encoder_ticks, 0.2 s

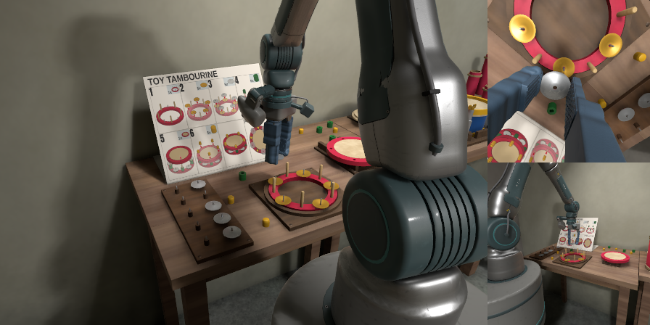R joints 1 22 118 4 42 -44, 481 7 94, -4 5 -100, -64 77 6, 34. Torso joints 45. Camera -230 273 491, 85 -23 -48, -27 -96 -1
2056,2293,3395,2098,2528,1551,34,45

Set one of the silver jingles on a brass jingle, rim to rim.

2105,2296,3391,2081,2532,1407,30,45
